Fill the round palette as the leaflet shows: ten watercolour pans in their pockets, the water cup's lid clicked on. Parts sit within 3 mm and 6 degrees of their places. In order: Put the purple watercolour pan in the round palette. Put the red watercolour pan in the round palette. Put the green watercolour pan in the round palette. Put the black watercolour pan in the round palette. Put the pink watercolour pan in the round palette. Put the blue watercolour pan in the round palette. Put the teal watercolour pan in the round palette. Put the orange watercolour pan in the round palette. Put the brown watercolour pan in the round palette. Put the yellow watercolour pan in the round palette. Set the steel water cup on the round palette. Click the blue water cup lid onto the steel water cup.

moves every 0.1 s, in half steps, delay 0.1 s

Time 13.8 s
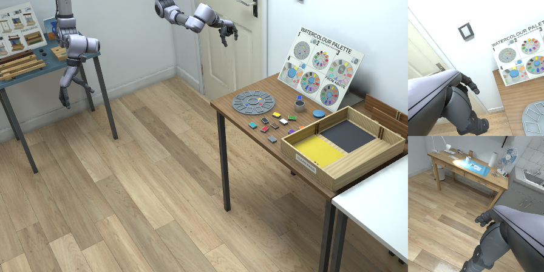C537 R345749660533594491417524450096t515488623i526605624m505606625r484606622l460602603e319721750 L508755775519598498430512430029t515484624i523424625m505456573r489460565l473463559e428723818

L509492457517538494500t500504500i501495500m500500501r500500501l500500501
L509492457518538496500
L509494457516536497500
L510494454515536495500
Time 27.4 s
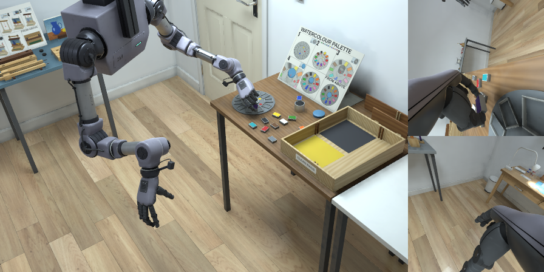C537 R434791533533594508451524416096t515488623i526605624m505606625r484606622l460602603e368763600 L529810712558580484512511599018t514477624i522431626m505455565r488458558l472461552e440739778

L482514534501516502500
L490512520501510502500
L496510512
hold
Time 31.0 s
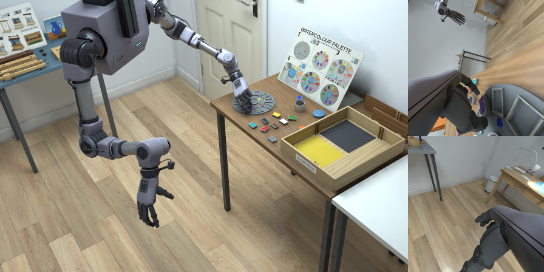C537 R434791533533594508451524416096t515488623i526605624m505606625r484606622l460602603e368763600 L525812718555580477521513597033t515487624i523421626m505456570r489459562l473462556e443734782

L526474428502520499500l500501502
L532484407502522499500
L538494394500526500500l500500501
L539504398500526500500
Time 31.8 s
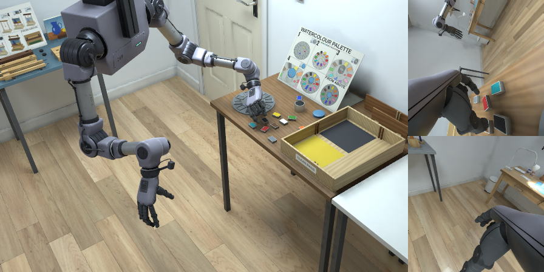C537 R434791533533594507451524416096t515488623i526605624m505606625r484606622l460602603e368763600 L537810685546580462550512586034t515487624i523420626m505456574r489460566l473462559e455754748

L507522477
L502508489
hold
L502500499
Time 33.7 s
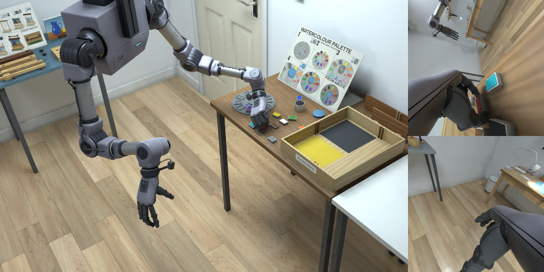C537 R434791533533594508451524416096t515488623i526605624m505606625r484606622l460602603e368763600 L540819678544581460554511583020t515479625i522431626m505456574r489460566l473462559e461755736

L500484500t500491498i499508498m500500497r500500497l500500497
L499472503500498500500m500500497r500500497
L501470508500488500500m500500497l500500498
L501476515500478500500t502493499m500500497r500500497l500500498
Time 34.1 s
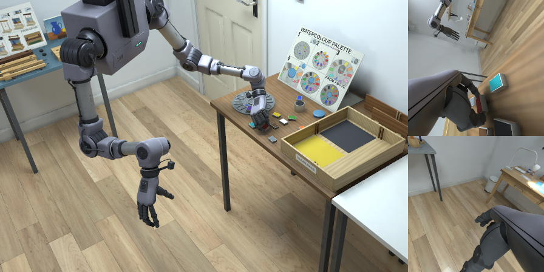C537 R434791533533594508451524416096t515488623i526605624m505606625r484606622l460602603e368763600 L540816678544581461554511584019t514478624i522432626m505456570r489460562l473462556e460755737

L502480525500468500500
L503480535500462500500m500500497r500499498l500499498
L505482539498460501500
L505486539497458499500
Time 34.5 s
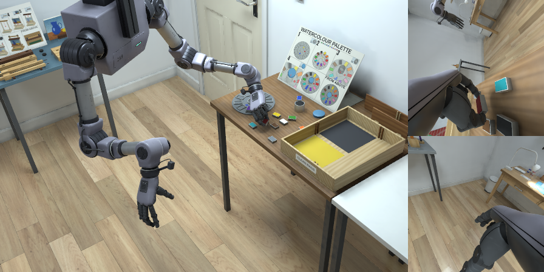C537 R434791533533594508451524416096t515488623i526605624m505606625r484606622l460602603e368763600 L540810684552581473532511594019t515478624i522432625m505456566r489459559l473462554e450756747

L505490539499460498500m500499499r500499499l500499499
L505492539499460498500
L507492538500458500500
L506494536502460499500
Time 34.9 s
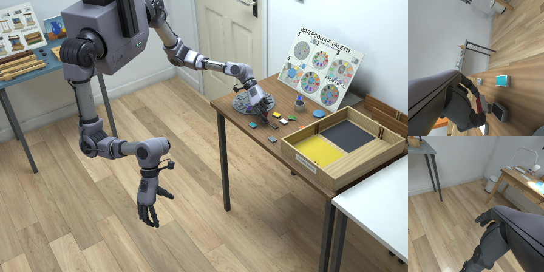C537 R434791533533594508451524416096t515488623i526605624m505606625r484606622l460602603e368763600 L542808693558581488503512599019t515478624i522432625m505455565r488458558l472461553e442756752

L506496536502460499500
L507498538501460497500
L507500540499458498500
L507502538500458500500
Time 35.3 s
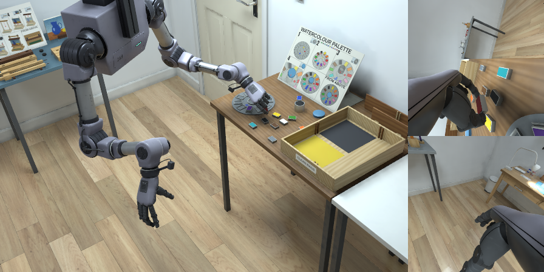C537 R434791533533594508451524416096t515488623i526605624m505606625r484606622l460602603e368763600 L543807702559581505475512596019t515478624i522432625m505455565r488458558l472461553e435758752

L507502538502460499500
L508504537502460499500
L507506540502458499500
L509508539502458499500
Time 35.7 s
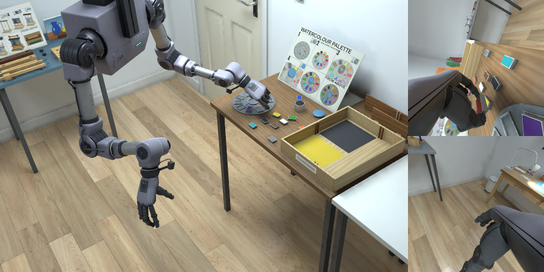C537 R434791533533594508451524416096t515488623i526605624m505606625r484606622l460602603e368763600 L544808710555581521449512585019t515478624i522432625m505455565r488458558l472461553e432759749

L510510541502458499500
L509512539502458499500
L508514537502458499500
L509514533502462499500
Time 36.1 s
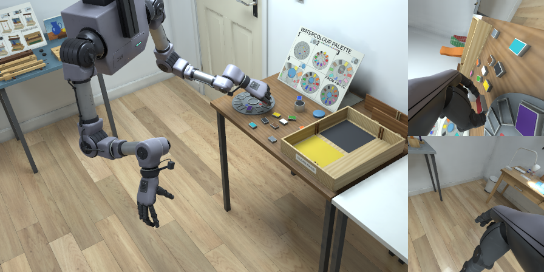C537 R434791533533594508451524416096t515488623i526605624m505606625r484606622l460602603e368763600 L546809719546581536426512567019t515478624i522432625m505455565r488458558l472461553e432761745

L506514525502472499500
L503512516502482499500
L501512510500490500500
L502508506500496500500
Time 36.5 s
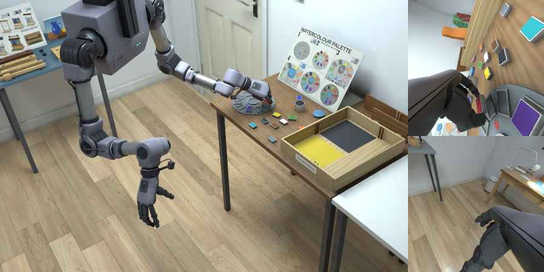C537 R434791533533594508451524416096t515488623i526605624m505606625r484606622l460602603e368763600 L546812724539581545416512552019t515478624i522432625m505455565r488458558l472461553e433761743

hold
hold
hold
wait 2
L500504500500498500500
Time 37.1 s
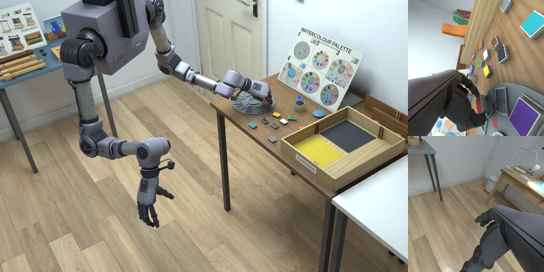C537 R434791533533594508451524416096t515488623i526605624m505606625r484606622l460602603e368763600 L547813725539581545415512552019t515478624i522432625m505455565r488458558l472461553e433761743

L500508500
L502510499501496502500
L502512499
L502512499
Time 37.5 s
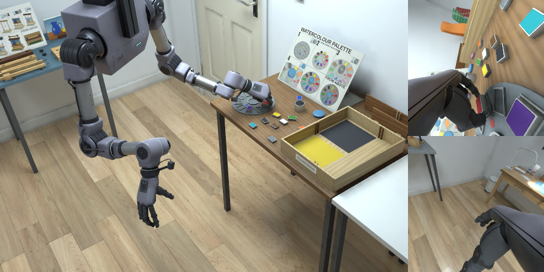C537 R434791533533594508451524416096t515488623i526605624m505606625r484606622l460602603e368763600 L547815724537581546414511550019t515478624i522432625m505455565r488458558l472461553e434762741

L498512501
hold
hold
L500502500t502493499l500500499
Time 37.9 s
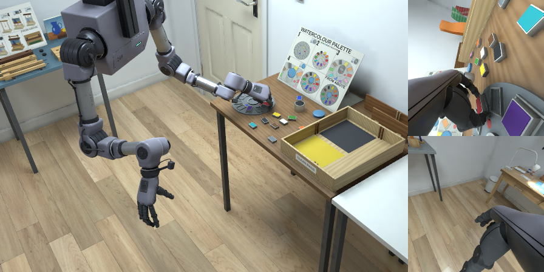C537 R434791533533594508451524416096t515488623i526605624m505606625r484606622l460602603e368763600 L547816725537581546414511550019t514478624i522432625m505455565r488458558l472461553e434762741

Lt501497500i500503500
L500502500t500501500i500499500l500500501
Ll500500501
Lt500501500i500499500
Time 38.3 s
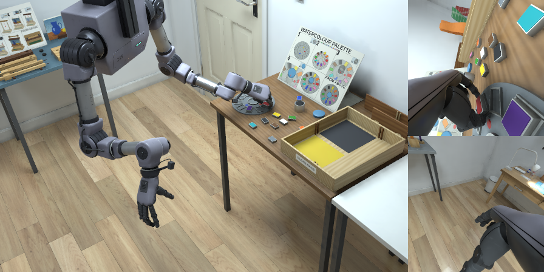C537 R434791533533594508451524416096t515488623i526605624m505606625r484606622l460602603e368763600 L547816725537581546414511550021t514479624i522431626m505455565r488458558l472461553e434762741

Li500499500
Lt500502500i500498500
L500500500t501506500i501493500m500500501r500500501l500500501
L500486500t501510500i501488500m500501505r500501504l500501503
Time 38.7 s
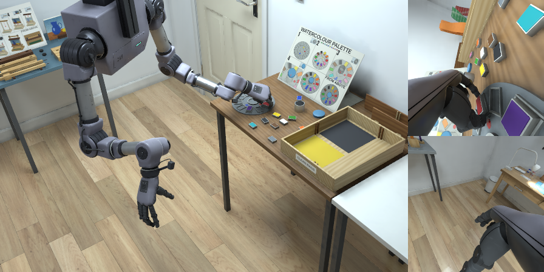C537 R434791533533594508451524416096t515488623i526605624m505606625r484606622l460602603e368763600 L547816725537581546414511550025t514481624i523428626m505455565r488458558l472461553e434762741

L501470497t501508500m500501507r500501505l500501504
L514462487500494500500t500503500i500496500m500501507r500501505l500501504
L528466469500486500500t500499500r500501504l500501503
L549472445500480500500m500500503l500501502
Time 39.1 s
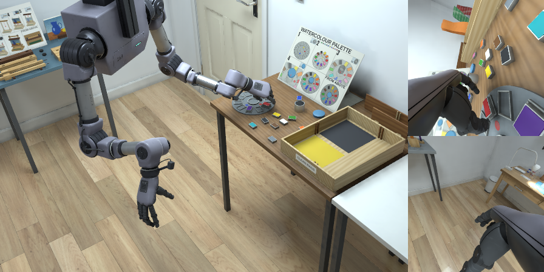C537 R434791533533594508451524416096t515488623i526605624m505606625r484606622l460602603e368763600 L549810722535581547412511546035t515488624i524420626m505456573r489460564l473462558e436762738

L563482430498478501500r500500502
L573492422498478501500l500500501
L571504423500478500500r500500501
L565514429500478500500
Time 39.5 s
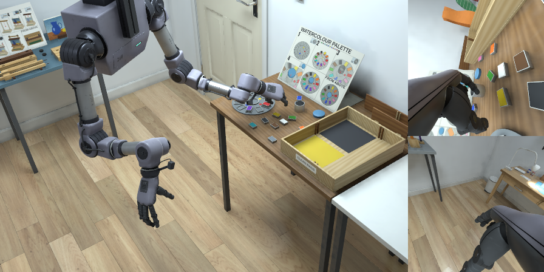C537 R434791533533594507451524416096t515488623i526605624m505606625r484606622l460602603e368763600 L563808708527581552406511531034t515487624i523420626m505456574r489460566l473462559e452760717

L557522436498480501500
L545530451498486501500
L532532464500490500500
L515522482
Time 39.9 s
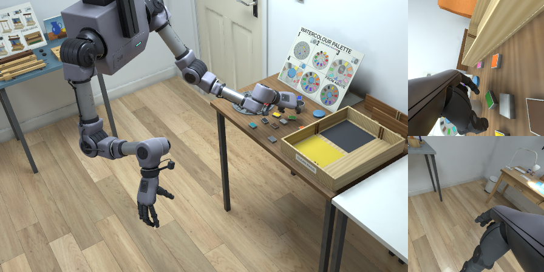C537 R435791533533594507451524416096t515488623i526605624m505606625r484606622l460602603e368763600 L573814697520582554403511520034t515487624i523420626m505456574r489460566l473462559e467752703

L506510492
hold
L502500499
hold
hold
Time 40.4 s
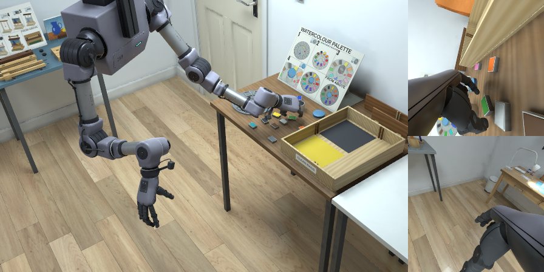C537 R434791533533594508451524416096t515488623i526605624m505606625r484606622l460602603e368763600 L574815696520582554403511520034t515487624i523420626m505456574r489460566l473462559e469751701

hold
L500512500t500499500i500502500
L501520502497498499500t500496500i500505500
L501520502
L500514500t500496500i500505500
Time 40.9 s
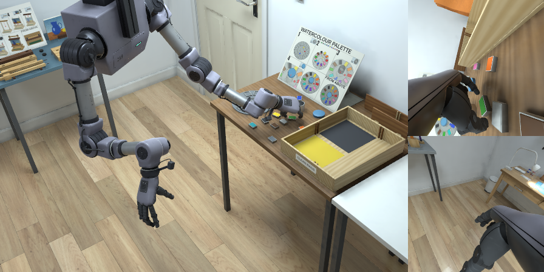C537 R434791533533594508451524416096t515488623i526605624m505606625r484606622l460602603e368763600 L574817696520582554402512519031t515485624i523423626m505456574r489460566l473462559e471749701

Lt500496500i500505500
Lt500496500i499505500
Lt501496500i500505500
Lt500495500i499505500
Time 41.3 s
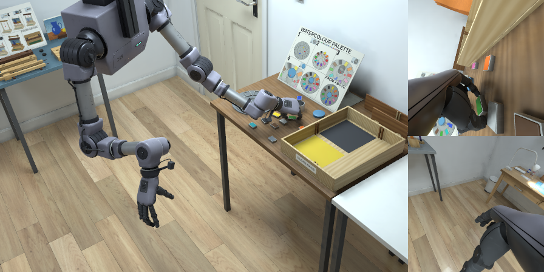C537 R434791533533594508451524416096t515488623i526605624m505606625r484606622l460602603e368763600 L574819696520582554402512519025t515482624i523428626m505456574r489460566l473462559e471749701

Lt500495500i499505500
Li500503500
Lt501497499i500504499
L500498500t501493499i499508498m500500497r500500497l500500498
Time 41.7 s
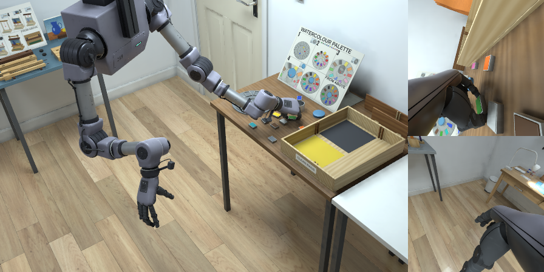C537 R434791533533594508451524416096t515488623i526605624m505606625r484606622l460602603e368763600 L574819696520582553402512519020t514479625i522432626m505456574r489460566l473462559e471749701

L498484501
L497472503500502500500t501491499i499509498m500500497r500500497l500500497
L484468516500504500500m500500497r500500497
L469472532501508502500m500500497r500500497l500500498
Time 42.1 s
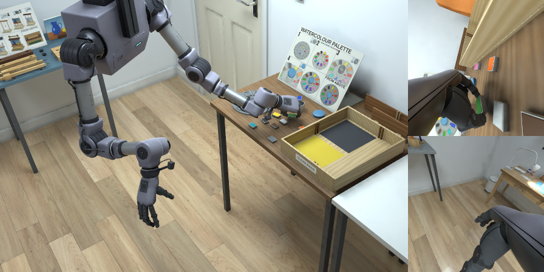C537 R435791533533594508451524416096t515488623i526605624m505606625r484606622l460602603e368763600 L573814697521582553403512520019t514479625i522433626m505456571r489460563l473462556e467752703

L444476553501510502500m500500497l500500498
L426476567502512499500m500500497r500500497l500500498
L416480577502514499500
L415486579500514500500m500500497r500499498l500499498
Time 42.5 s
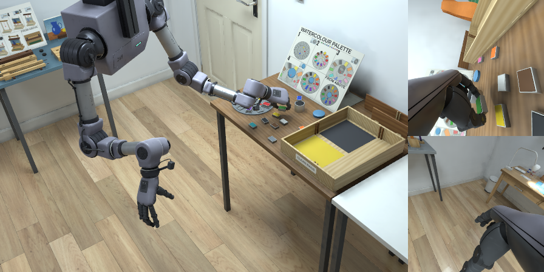C537 R434791533533594508451524416096t515488623i526605624m505606625r484606622l460602603e368763599 L559809709525582551405511529019t514478625i522433626m505456567r489460559l473462554e448762719

L417490579500514500500
L418494576500512500500
L418498576502512499500m500499499r500499499l500499499
L418502576500514500500
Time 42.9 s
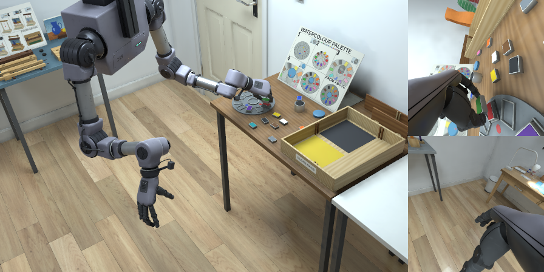C537 R434791533533594508451524416096t515488623i526605624m505606625r484606622l460602603e368763599 L542807725530582549408512538019t514479625i522433626m505456565r488459558l473461553e431762741

L417506579501514502500
L419510578501514502500
L426512569500512500500
L434516560500512500500
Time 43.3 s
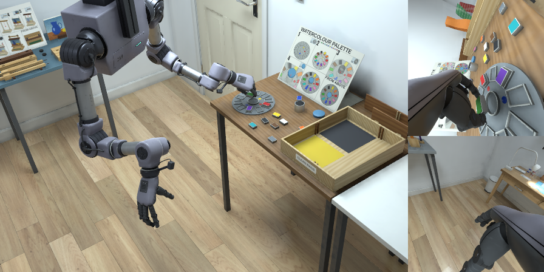C537 R434791533533594508451524416096t515488623i526605624m505606625r484606622l460602603e368763599 L525809740535582545412511547020t514479625i522433626m505455564r488458557l472461552e417751765

L450516546500508500500
L464518536500506500500
L481514519
L491510510
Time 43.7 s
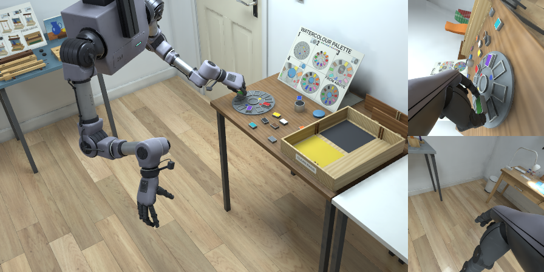C537 R434791533533594508451524416096t515488623i526605624m505606625r484606622l460602603e368763600 L517812747537582544415511551020t514479625i522433626m505455564r488458557l472461552e413744774

hold
hold
L500500500
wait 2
L500504500
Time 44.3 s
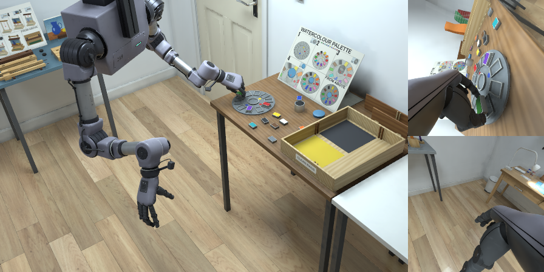C537 R434791533533594508451524416096t515488623i526605624m505606625r484606622l460602603e368763600 L516813748537582544415511551020t514479625i522433626m505455564r488458557l472461552e413744774

L502508499500498500500
L501510497
L501510497
L500512500
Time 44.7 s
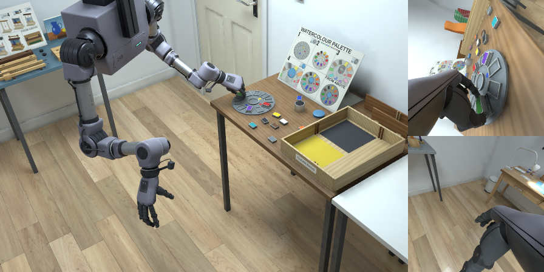C537 R434791533533594508451524416096t515488623i526605624m505606625r484606622l460602603e368763600 L516815747537582544414511550020t514479625i522433626m505455564r488458557l472461552e413745772

L500510500
hold
L500502500t503492499r500499500
hold
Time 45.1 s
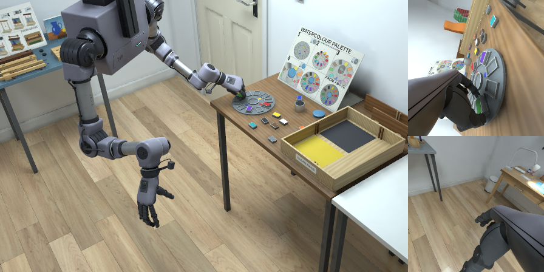C537 R434791533533594508451524416096t515488623i526605624m505606625r484606622l460602603e368763600 L517816747537582544414511550020t514479625i522433626m505455564r488458557l472461552e413746772

hold
L500500500t501496499i500504499
L500498500t499500500i500500501r500501500
Li500499500
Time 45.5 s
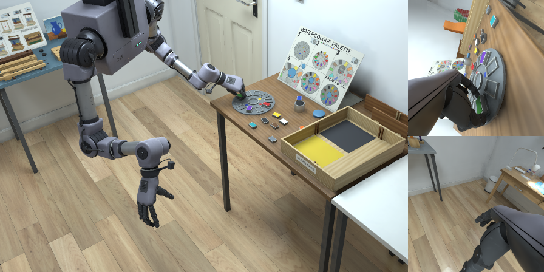C537 R434791533533594508451524416096t515488623i526605624m505606625r484606622l460602603e368763600 L517816747537582544414511550021t514479625i522432626m505455564r488457557l472461552e413746772

Lt500501500
Li500499499
Lt500502500
Lt500505500i500495500
